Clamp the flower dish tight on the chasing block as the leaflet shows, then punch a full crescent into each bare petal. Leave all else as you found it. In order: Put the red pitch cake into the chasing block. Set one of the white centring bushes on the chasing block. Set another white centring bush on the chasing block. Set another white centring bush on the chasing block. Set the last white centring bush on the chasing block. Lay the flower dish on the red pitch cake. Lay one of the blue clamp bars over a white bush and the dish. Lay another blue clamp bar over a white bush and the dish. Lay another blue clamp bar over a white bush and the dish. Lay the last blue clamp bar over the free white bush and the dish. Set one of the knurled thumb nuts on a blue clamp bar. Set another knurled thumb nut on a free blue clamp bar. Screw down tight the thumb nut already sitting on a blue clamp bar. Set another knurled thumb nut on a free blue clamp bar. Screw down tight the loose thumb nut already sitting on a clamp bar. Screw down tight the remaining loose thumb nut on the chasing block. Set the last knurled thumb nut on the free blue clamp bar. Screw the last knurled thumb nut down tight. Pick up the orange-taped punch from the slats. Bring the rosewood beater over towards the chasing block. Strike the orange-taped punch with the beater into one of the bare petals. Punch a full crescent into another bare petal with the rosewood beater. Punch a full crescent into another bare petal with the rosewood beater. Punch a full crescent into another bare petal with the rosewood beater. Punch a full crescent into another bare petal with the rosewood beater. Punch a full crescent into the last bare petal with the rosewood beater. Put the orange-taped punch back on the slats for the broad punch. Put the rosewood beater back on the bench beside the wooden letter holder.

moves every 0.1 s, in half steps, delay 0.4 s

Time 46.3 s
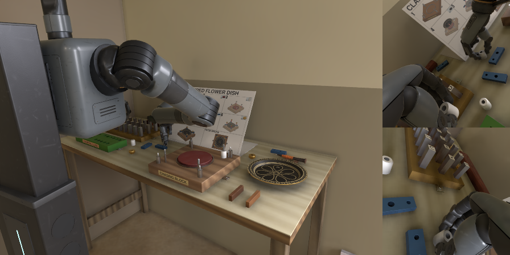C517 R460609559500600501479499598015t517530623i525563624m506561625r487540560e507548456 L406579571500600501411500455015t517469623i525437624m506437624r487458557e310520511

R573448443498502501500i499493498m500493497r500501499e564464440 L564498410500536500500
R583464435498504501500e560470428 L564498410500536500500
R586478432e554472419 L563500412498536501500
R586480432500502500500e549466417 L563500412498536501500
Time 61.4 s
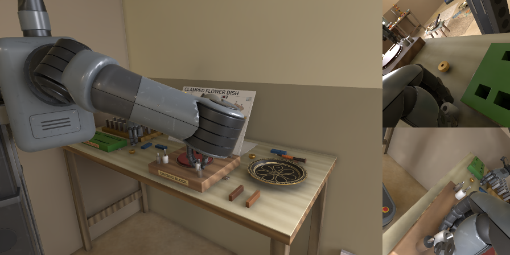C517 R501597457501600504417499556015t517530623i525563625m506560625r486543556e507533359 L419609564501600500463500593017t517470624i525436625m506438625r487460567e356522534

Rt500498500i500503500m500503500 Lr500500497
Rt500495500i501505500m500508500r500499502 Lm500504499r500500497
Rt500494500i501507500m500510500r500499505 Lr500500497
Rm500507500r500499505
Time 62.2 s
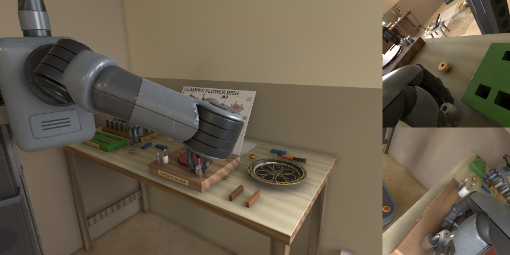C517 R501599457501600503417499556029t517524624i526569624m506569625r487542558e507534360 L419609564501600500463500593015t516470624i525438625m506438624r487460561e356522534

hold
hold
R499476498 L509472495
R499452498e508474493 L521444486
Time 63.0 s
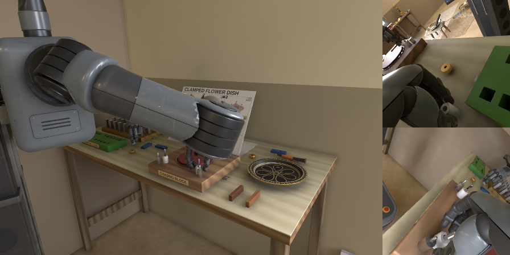C517 R501596457501600503417499556034t517521624i526572625m506572625r487540566e507533359 L420605563501600500463500593015t516470624i525438625m506438624r487458557e356520534

R503474501 L594474442500470500500t503488497r500499499e515496505
L594476442499472498500t503487496i499508497m500504498e522502507
L592476442499474498500t503485496i499509497m500505498
L591476440499474498500t502486496
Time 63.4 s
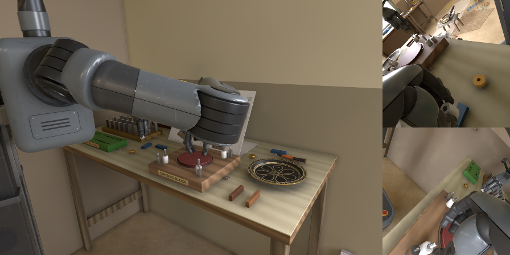C517 R501582457502600504417499556034t517521624i526572625m506572625r487540566e509527357 L436596553500600501449499586015t516470624i525438625m506438624r487458557e356516535

L592474442499474498500
L592474442502472499500
L592476442502472499500
L592476442499474498500
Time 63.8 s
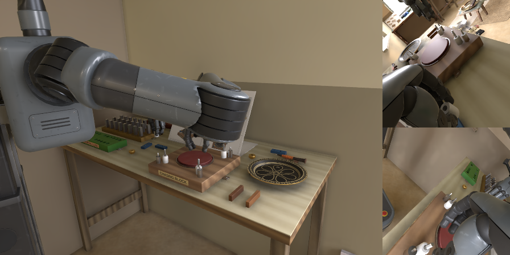C517 R501579457501600503417499556034t517521624i526572625m506572625r487540566e510525357 L456590541500600501432500574015t517469624i525437625m506439624r486457556e360517536

L592476442499474498500
L588476444499474498500
L575480453500478500500
L556486466502482499500
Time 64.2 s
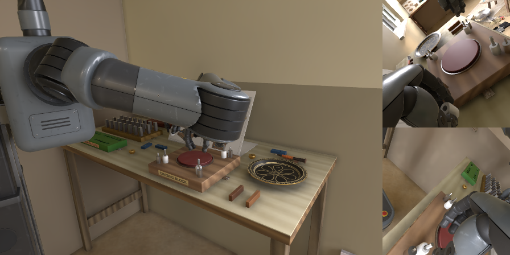C517 R501580457501600503417499556034t517521624i526572625m506572625r487540566e510525357 L476585528500600501419499558015t517469624i525437625m506439624r486457556e369521538

L531492481t501488497i499508498m500503499
Lt501489497
R498498501 Lt501490497
hold
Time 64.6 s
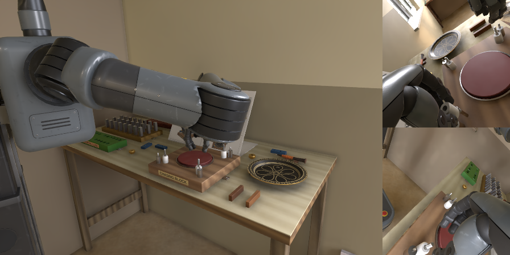C517 R501580457501600503417499556034t517521624i526572625m506572625r487540566e510525357 L494580517500600501410500544014t517469624i525437625m506439624r486457556e382527538

Li499507498
hold
L500502500
L498506501497500499500
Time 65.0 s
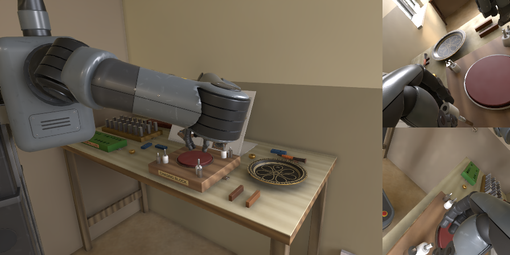C517 R501579457501600503417499556034t517521624i526572625m506572625r487540566e510525357 L496580516500600501409500541015t516470624i525438625m506438624r486457556e386529537

L499510503496500499500
L499512503496500499500
L498512501
L498512501497500499500
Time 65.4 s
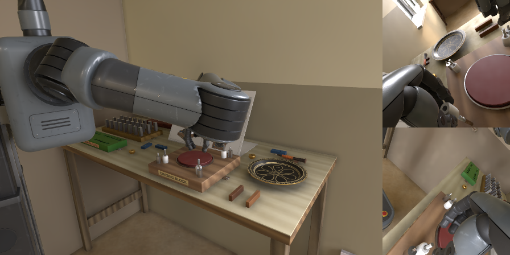C517 R501579457501600503417499556034t517521624i526572625m506572625r487540566e510525357 L496580516501600501409500541015t516470624i525438625m506438624r486457556e386529537

L498510501
L498510501e501496502
L500512500
L501512502
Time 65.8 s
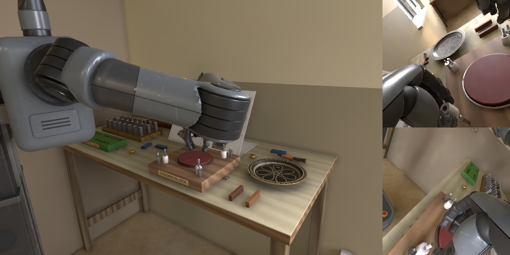C517 R501579457501600503417499556034t517521624i526572625m506572625r487540566e510525357 L496583516501600498409502541015t516470624i525438625m506438624r486457556e385530537

L500510500498500501500
L500510500
L500512500
L499510498
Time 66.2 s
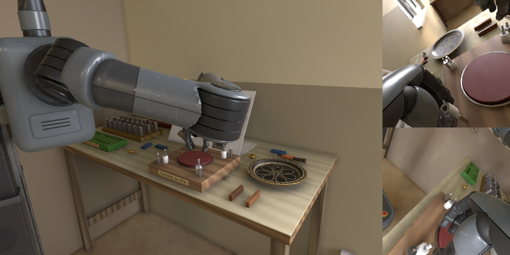C517 R501579457501600503417499556034t517521624i526572625m506572625r487540566e510525357 L496585516501600498409502541015t516470624i525438625m506438624r486457556e385530537

hold
hold
L500512500
L501528502
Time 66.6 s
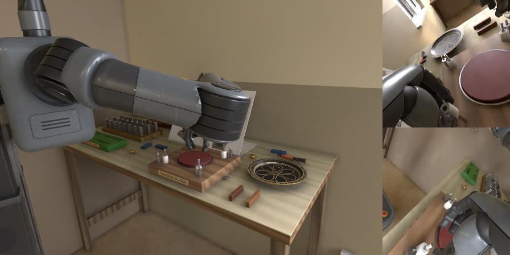C517 R501579457501600503417499556034t517521624i526572625m506572625r487540566e510525357 L496588516501600497409502541015t516470624i525438625m506438624r486457556e385531537

L499536503502500499500
L500534500
L500532500
L500530500t502492498i500506498m500502499
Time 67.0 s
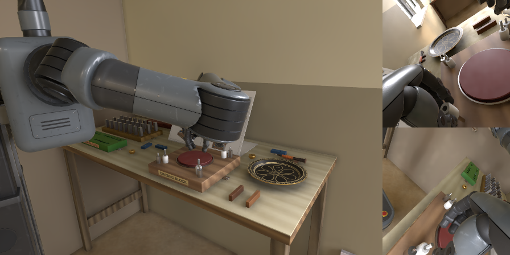C517 R501579457501600503417499556034t517521624i526572625m506572625r487540566e510525357 L496590516501600497409502541015t516470624i525438625m506438624r486457556e385532536

L498518501t501497500i500502500m500501500
L498506501t500501500i500499500m500499500
L500500500t500501500i500499500m500499500
Lt500502500i500498500m500498500
